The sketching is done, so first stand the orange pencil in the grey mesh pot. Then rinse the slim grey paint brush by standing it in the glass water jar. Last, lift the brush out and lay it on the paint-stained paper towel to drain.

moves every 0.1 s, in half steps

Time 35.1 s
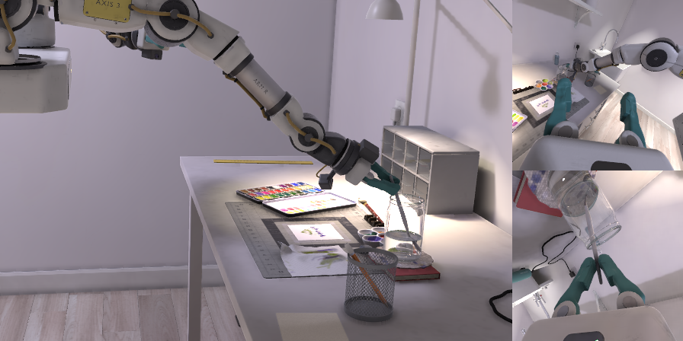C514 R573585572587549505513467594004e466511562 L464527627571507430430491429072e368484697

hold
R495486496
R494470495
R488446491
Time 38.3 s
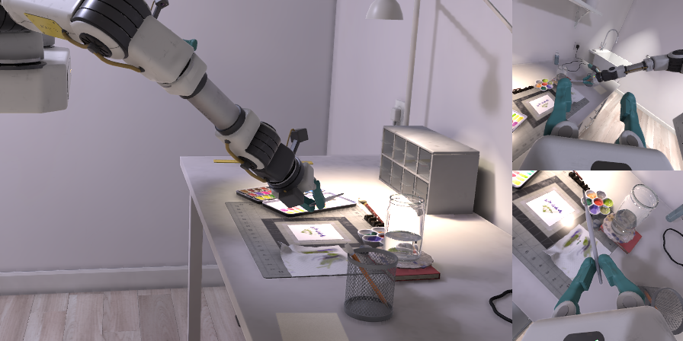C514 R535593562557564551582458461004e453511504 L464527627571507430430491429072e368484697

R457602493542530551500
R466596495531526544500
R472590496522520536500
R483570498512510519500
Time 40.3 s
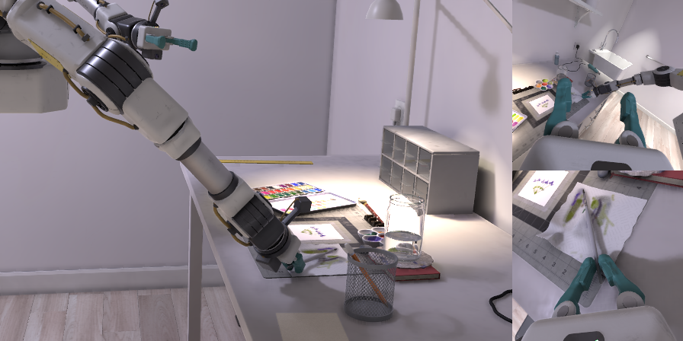C514 R527623561545568558579500439004e452532511 L464527627571507430430491429072e368484697

hold
hold
hold
hold
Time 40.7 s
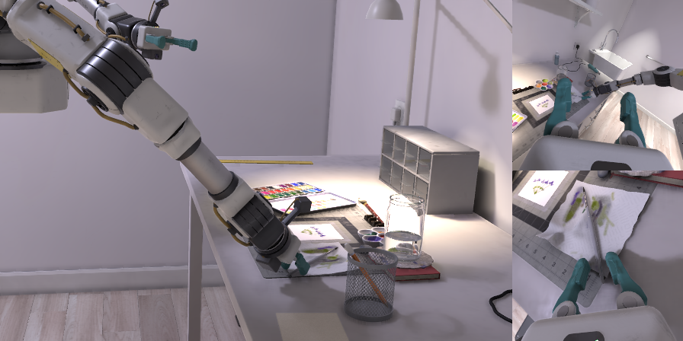C514 R527623561545568558579500439024e452532511 L464527627571507430430491429072e368484697

R500488500
R499476498500500500540
R494456495500500500540
R489438488500500500540
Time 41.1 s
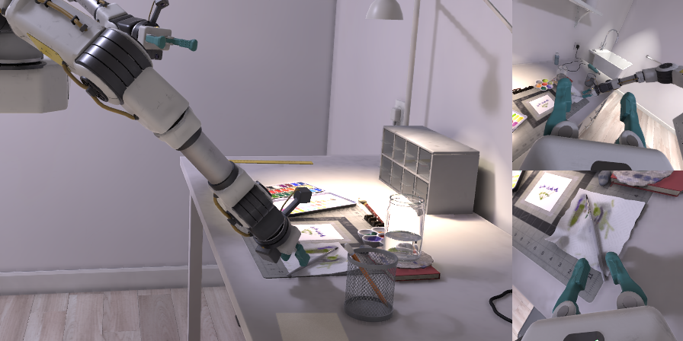C514 R527619560545568558579500439024e453527509 L465527627571507430430491429072e368484697

R480422477500498500540
R472414466500498500540
R469420463500500500529
R472432466
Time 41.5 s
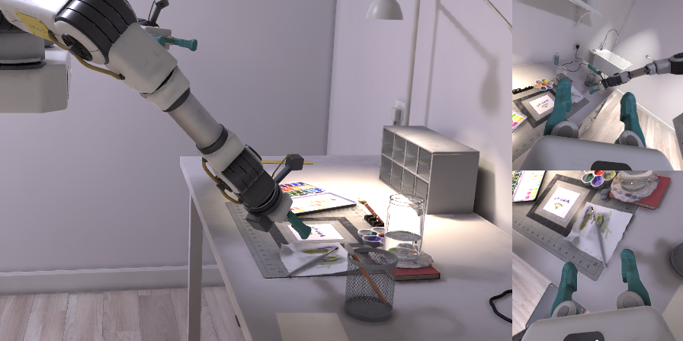C514 R522601553545568558579499438068e449512499 L464527627571507430430491429072e368484697

R480452477
R489470486e485478487
R495486494
R496494498
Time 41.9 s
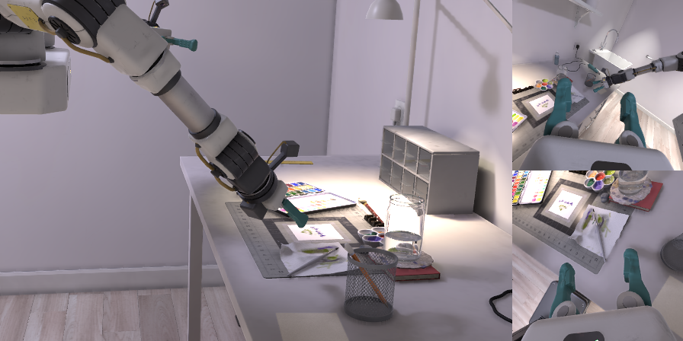C514 R520596551545568558579500439072e445506495 L465527627571507430430491429072e368485697

hold
hold
hold
hold
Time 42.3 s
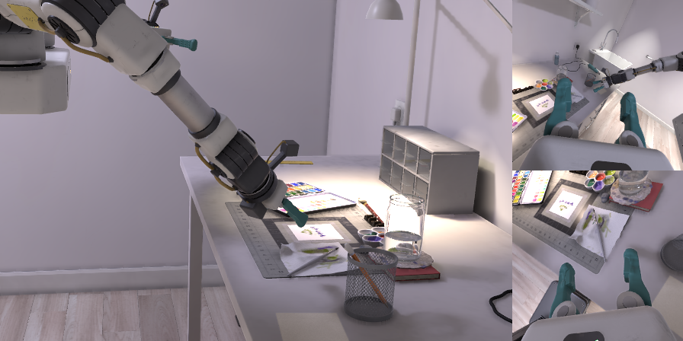C514 R520596551545568558579500439072e445506495 L464527627571507430430491429072e368485697

hold
hold
hold
hold
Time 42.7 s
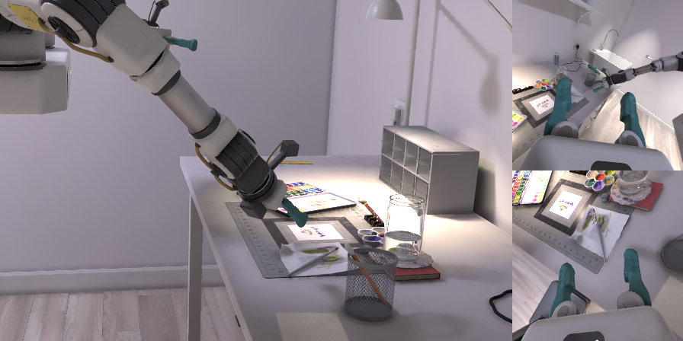C514 R520596551545568558579500439072e445506495 L465527627571507430430491429072e368485697

hold
hold
hold
hold
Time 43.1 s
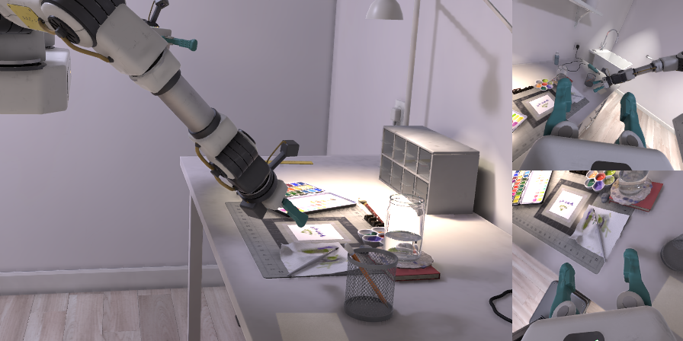C514 R520596551545568558579500439072e445506495 L465527627571507430430491429072e368485697

hold
hold
hold
hold
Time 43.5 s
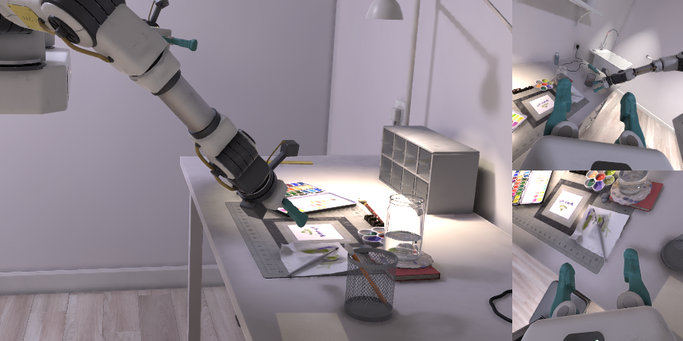C514 R520596551545568558579500439072e445506495 L465527627571507430430491429072e368485697

done
